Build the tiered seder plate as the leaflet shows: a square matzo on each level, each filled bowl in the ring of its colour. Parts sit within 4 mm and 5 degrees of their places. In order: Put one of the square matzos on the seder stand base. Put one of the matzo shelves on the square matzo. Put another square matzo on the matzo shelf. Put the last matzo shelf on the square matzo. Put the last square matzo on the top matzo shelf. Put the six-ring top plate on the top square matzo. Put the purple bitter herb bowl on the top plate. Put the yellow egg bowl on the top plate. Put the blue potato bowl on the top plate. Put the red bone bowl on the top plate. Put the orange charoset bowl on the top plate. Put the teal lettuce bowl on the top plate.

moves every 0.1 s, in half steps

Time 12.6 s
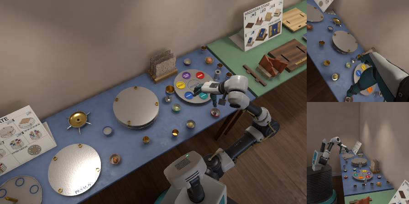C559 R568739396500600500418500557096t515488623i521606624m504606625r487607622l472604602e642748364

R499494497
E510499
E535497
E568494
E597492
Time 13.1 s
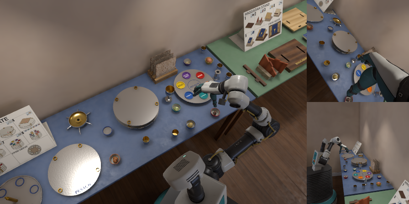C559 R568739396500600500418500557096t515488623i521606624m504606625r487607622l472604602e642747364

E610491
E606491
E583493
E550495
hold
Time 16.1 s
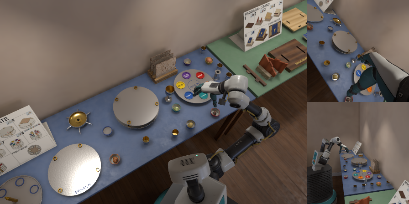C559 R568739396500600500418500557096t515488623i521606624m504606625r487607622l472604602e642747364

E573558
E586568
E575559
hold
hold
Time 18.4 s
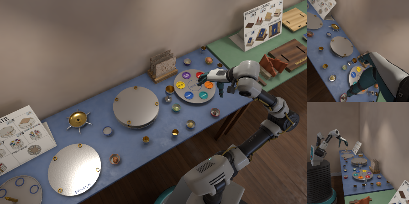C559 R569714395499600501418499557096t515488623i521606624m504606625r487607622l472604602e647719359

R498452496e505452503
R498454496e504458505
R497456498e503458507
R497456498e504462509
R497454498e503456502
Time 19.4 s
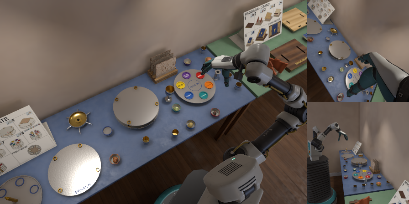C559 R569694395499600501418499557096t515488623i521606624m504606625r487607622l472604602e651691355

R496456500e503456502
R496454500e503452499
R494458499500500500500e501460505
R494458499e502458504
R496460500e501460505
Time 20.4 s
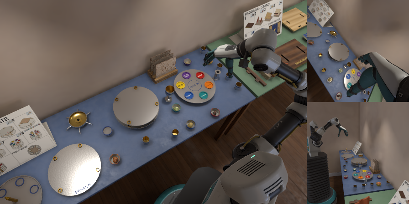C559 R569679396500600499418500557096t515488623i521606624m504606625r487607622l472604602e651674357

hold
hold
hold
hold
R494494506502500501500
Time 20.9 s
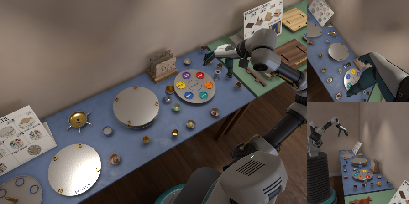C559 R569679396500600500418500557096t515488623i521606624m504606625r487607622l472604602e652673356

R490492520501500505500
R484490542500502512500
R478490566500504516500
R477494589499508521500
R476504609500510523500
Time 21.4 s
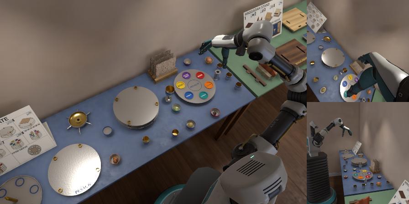C559 R564678412486599500421489560096t515488623i521606624m504606625r487607622l472604602e648677362

R479518627499514525500
R484538642499518525500
R493562655497522524500
R502590658496526518500
R512618653494528513500
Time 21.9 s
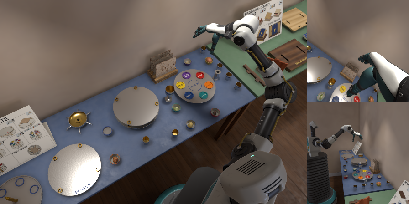C559 R562695450467594500436478574096t515488623i521606624m504606625r487607622l472604602e637695377

R521642639493530508500
R529660621492530502500
R537668597491530495500
R540670573491526492500
R541660553492522490500
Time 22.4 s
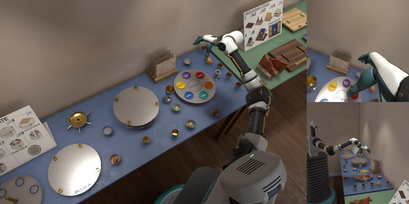C559 R571737477468595499456486589096t515488623i521606624m504606625r487607622l472604602e626717383

R539638533495518490500
R532610517495514490500
R523574505496508491500
R511538497499504495500
R505510496
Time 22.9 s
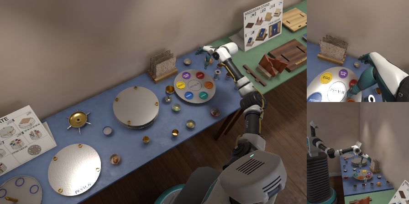C559 R577759481474597498463492592096t515488623i521606624m504606625r487607622l472604602e623727383

hold
hold
hold
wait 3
R501492491
R499492490
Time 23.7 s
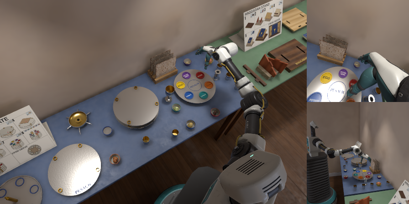C559 R577759481474597498463492593096t515488623i521606624m504606625r487607622l472604602e623727383

hold
hold
hold
B500501505
B501503519
B503506537
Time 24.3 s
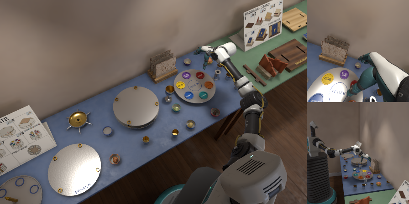C559 R572759481474596498461492592096t515488623i521606624m504606625r487607622l472604602e621726384

B504508552
B504509559
B504510560
B504509556
B503507544
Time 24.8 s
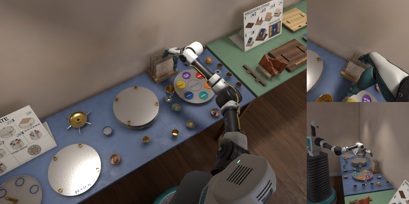C559 R522759473475597492442492581096t515488623i521606624m504606625r487607622l472604602e591726389

B501504527
hold
hold
hold
hold
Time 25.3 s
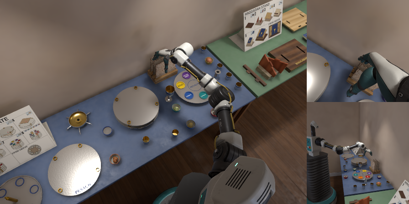C559 R513759470476597491439492579096t515488623i521606624m504606625r487607622l472604602e585726389

hold
hold
hold
hold
R506498503503500500500
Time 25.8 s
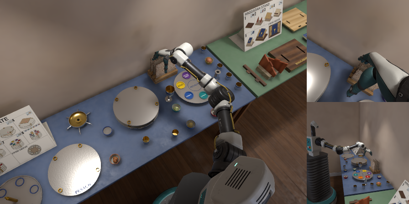C559 R512758470476597491439492578096t515488623i521606624m504606625r487607622l472604602e585726389

R509500510504502499500t500505501i500495501m500494500r500494500l500496502
R515504522509504498500t500512501i500488501m500488500r500488500l500491505
R518508532516506496500i500486501m500488500r500488500
R522512542520508495500t500513500i500488500m500488500r500488500l501494503
R528516551522508494500t500512500i500489500m500488500r500488500l501492503
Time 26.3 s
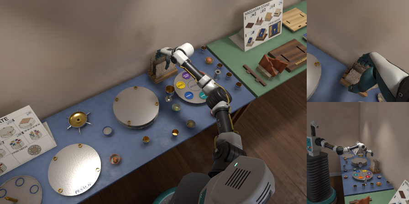C559 R515760476477597500441486579079t515499624i521592626m504595625r488595622l472596607e582729388

R527518554522510494500t500513500i500489500m500488500r500488500l501490502
R526516549522510494500t500513500i500489500m500488500r500488500l500490502
R524514541522508494500t500511500i500488500m500488500r500488500l500487500
R521510532519508497500t500510500i500488500m500488500r500488500l500488500
R516506521513506496500t500509500i500487500m500488500r500488500l500489500
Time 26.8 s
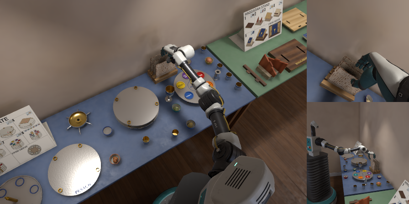C559 R522766492483596520446474580039t515519624i521573626m504574625r488574622l473577609e573733388

R511502512509504498500t500509500i500494500m500489500r500490500l500488500
R506498503t500509500i500494500m500495500r500495500l500495500
Rt500503500m500496500r500497500l500495500
Rt500504500l500497500
Rt500506498i500495498m500497499
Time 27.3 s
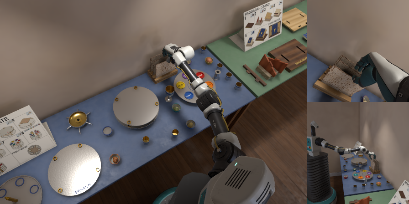C559 R523766494485596524447472580020t515529624i521563626m504563626r488564622l473567609e571733388

Rt500502500i500499500m500499500l500499500
Ri500501500
R502498493m500501500
R502504493i500501500
R500510492
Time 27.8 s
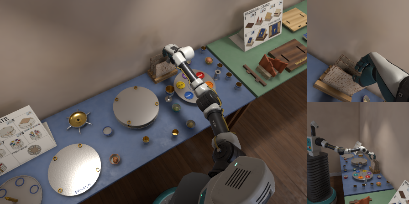C559 R523768494485596524447472580017t515531624i521563625m504563625r488564622l472565609e571733387

R500522492
R499530490500502500500
R500534492
R500530492
R502522493
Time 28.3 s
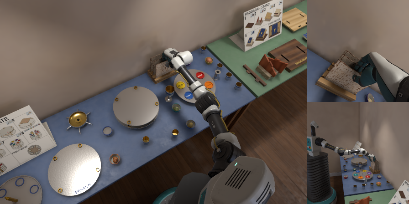C559 R523776493485596524448472581017t515531624i521563625m504563625r488564622l472565609e570736386

R502512493500500500500
hold
hold
hold
Rt500505500i500495500m500496500r500495500l500495500
hold
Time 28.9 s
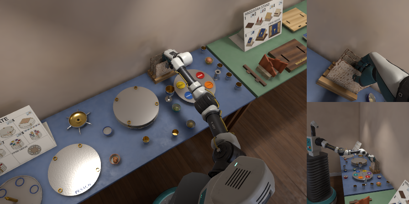C559 R523778494485596524448472581013t515533625i521561626m504561625r488561622l472563609e569737386

Rt500505500i500495500m500495500r500494500l500494500
Rt500505500i500495500m500495500r500494500l500494500
Rt500505500i500495500m500495500r500494500l500494500
Rt500505500i500494500m500495500r500494500l500494500
Rt500500499i500495500m500495500r500499499
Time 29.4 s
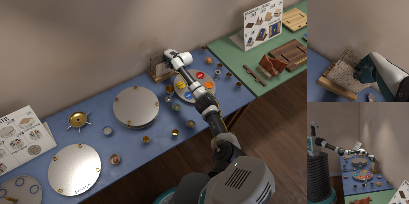C559 R523777494485596524448472581002t515537625i521554626m504554626r487554623l472554610e569737386

Rt500505498i500498499m500500499r500498499l501496500
Rt501512496i500496498m500500499r500498499l501499500
Rt502518494i499495497m500499499l500499500
Ri499494497m500497499l500498499
Ri499493497r501497499
Rr501496498
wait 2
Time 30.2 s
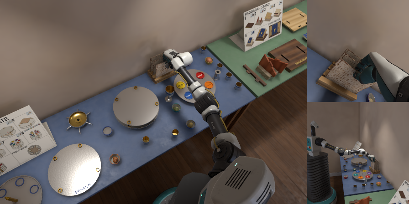C559 R523777493485596524448472580000t515538624i521553625m504554625r487553622l472553610e569737386

R502490493499502501500r500497499l501499500
R502484493497502500500
R503472492494502497500
R506462489492500497500
R509452483489500494500
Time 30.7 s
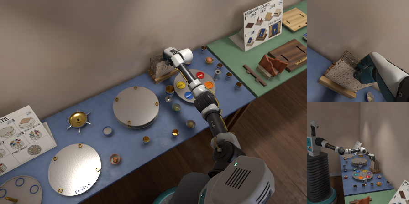C559 R523773492487597519447477582000t515539624i521553625m504554625r487553622l472552610e568734387

R509448481486500491500
R502444476486500491500
R490444474486498494500t501515495r501497499l500498499
R466448469490494498500
R442456464491492502500
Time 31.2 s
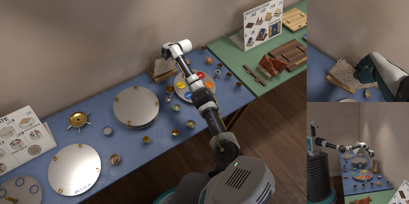C559 R519760487492599508444489582000t516539624i521554626m504553625r488552621l472550609e563728388

R423466457494488503500
R409474454494486505500
R403480450495484507500
R403484450498484507500
R404486452501484507500
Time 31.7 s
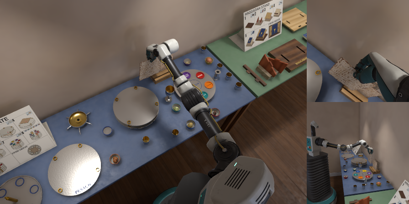C559 R495755476486599503435489575000t516539624i521554626m504553625r488552621l472550609e550727386

R404488452502482509500
R406490453504480510500
R409494451505478509500
R410496447505478509500
R412498442505476509500
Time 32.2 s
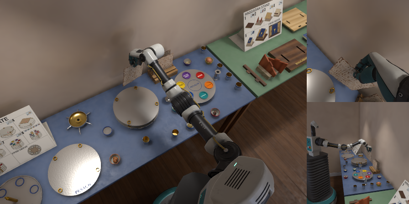C559 R470754464479598503423481561000t516539624i521554626m504553625r488552621l472550609e538728381

R415500440504476507500t500514495m500497498
R419502436504476507500
R422502430503474506500
R428502430503474506500
R454500453501484504500
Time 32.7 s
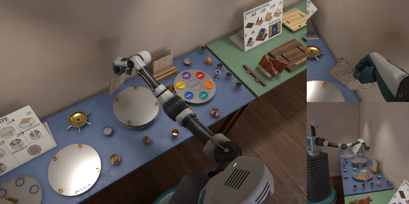C559 R451756450474596500413476543000t515539624i521554626m504553624r488551621l472550609e529728375

R485498478
hold
hold
hold
hold
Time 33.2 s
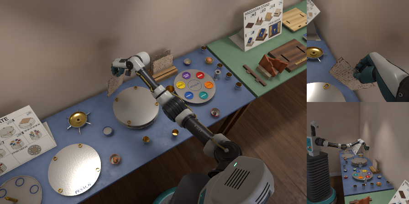C559 R448756448473596500412475541000t515539624i521554626m504553624r488551621l472550609e528729374

R475502464501488501500
R445508431503478503500
R430510412503472503500
R432508408501472504500t499514495i500491497
R437506408503474506500
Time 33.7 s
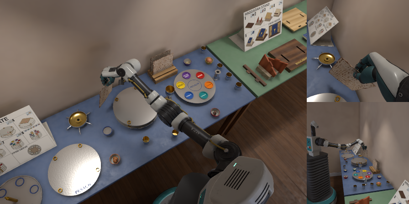C559 R434759430471596496407472523000t515539624i521554626m504553624r488551621l472550609e522731369

R442508407501474507500
R445508404501472507500
R446508403501472507500
R448508399501472507500
R451508399501474507500
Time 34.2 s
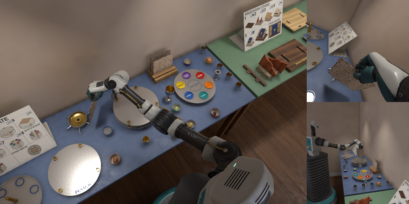C559 R419762405467594489406467499000t515539625i522554626m504553624r488551621l472550609e516736361

R452508395502474509500
R456508396502474509500
R462508396502474509500
R465510397502474509500
R466510398502476509500
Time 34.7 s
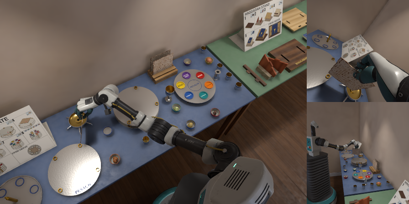C559 R408765382464592484410461479000t515539625i522554626m504553624r488551621l472550609e511741351

R468510397501476510500
R472512395502478509500
R473512394504478510500
R475510393502478511500
R478510393502478511500
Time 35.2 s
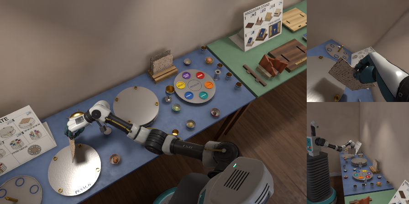C559 R400769355460589478420454461000t515539625i522554626m504553624r488551621l472550609e507745339

R482512392504478510500
R483512393504478510500
R487510400501480510500
R490508415500482508500
R494504437501488507500
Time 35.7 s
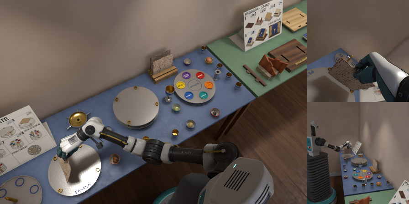C559 R395773327457585472434448445000t515539625i522554626m504553624r488551621l472550609e505747328

R496500457501492504500
R500500479501496501500
R500496492
hold
hold
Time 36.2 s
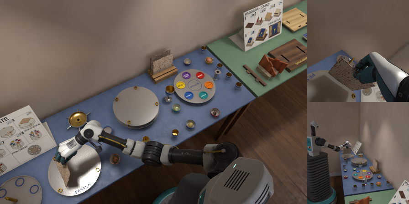C559 R395773324456585471436448444000t515539625i522554626m504553624r488551621l472550609e504747326

hold
hold
R503498500
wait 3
R501504499499502501500
R501512501496502504500
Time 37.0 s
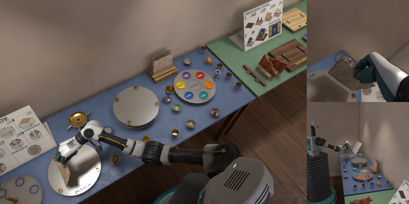C559 R395773324456585471436448444000t515539625i522554626m504553624r488551621l472550609e504747326

R501524501495502507500
R500526503495502507500
R500520500
R503512500499502501500t499510496i499493497m501499499r500499500
R511508500t499504499i500498499m500499500
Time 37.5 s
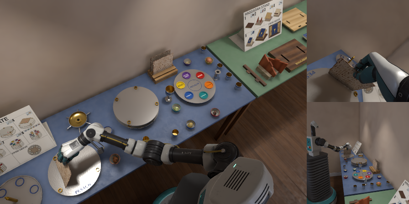C559 R394779325452582469437443447000t515539625i522554626m504553624r488551621l472550609e505749327

R520510507501500499500t500499500i500501500m500501500r500501500l500501500
R525510510503500497500t500497500i500504500m499503500r500503500l500504500
R524512511502500496500t500500499i500501500m500501500r500501500l500501500
R524516511502500496500t500498500i500502500m500503500r500503500l500503500
R522516509502500496500t500495500i500506500m500506500r500508500l500507500
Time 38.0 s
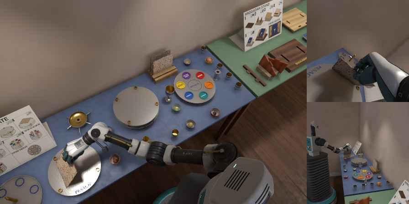C559 R399783328454583470436445447004t515537624i522556626m503555624r488553622l472552609e509754328

R524522508503500497500t500490500i500510500m500510501r500511500l500515500
R522524509503500497500t500495500i500505500m500505501r500508500l500508500
R522528509503500497500t500493500i500508500m500508501r500509500l500509501
R522528509503500497500i499504500l500507500
R521534508502500496500t500493500i499507500m500508500r500507500l500510500
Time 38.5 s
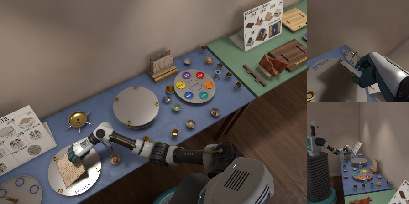C559 R405791331456586472434449445026t515526625i521567626m503567625r488568622l472567609e514759329

R518536508t500496500i500503500m501504500l500506500
R517542506503500497500t500494500i500505500m501505500r500506500l500506500
R515544505503500497500i500504500m500504500l500504500
R511546503503500497500t500495500i500506500m500505500r500505500l500505500
R511546503502500496500l500504500
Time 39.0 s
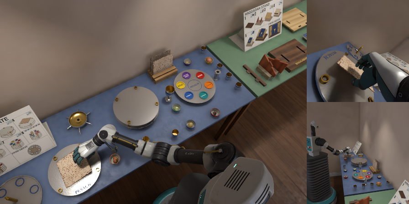C559 R409803333459587473433451445041t515519625i521574626m504575625r488575622l472577609e515761330

R513530505
R517510506t500499500m500501500
hold
hold
hold
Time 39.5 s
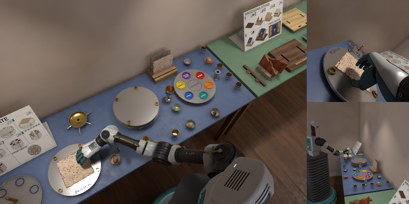C559 R411807335460588474432452444045t515517625i521577626m504577625r488577622l472579609e517762331

hold
R501496499
hold
hold
R501496499
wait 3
R499496496
R495496494
R492496491
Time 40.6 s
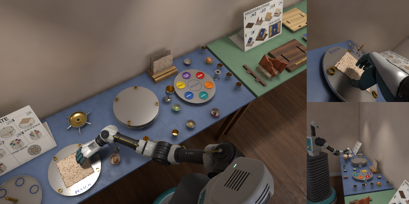C559 R411807335460588474432452444045t515517625i521577626m504577625r488577622l472579609e516761331

R492498491
R493498490
R495498491
hold
hold
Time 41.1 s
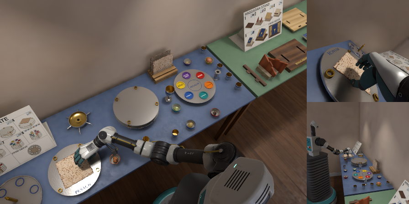C559 R409807333460588474432452444045t515517624i521577626m504577625r488577622l472579609e514759331

hold
R504494499
R508486500
R514474506501498501500
R522464512t500506500i500493500m500494500r500494500l500494500
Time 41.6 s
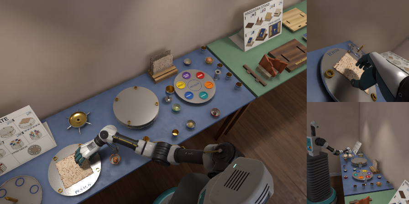C559 R411804335460588474433452444045t515517625i521577626m504577625r488577622l472579609e516761331

R535458520508494500500t500503500i500498500m500499500
R547462528516490499500t500508499i500496499m500498499r500494500l500494500
R558472536527484500500t500505500i500494500m500495500r500495500l500495500
R569484543534478499500i500495500m500495500r500495500l500495500
R573492544538476497500t500503500i500496500m500496500
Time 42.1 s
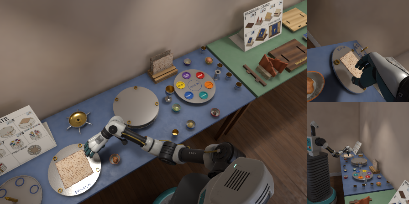C559 R425798344463592488441466427029t515525624i521568626m504570625r488567622l472570609e524768334

R576494544540476499500t500501500m500499500
R579496544541474498500t500506498i500496499m500498499
R582494545543474496500t500502500i500498500m500497500
R582494545543474496500t500504500i500498500m500499500
R580494543543476496500t501507499i500497500m500498500
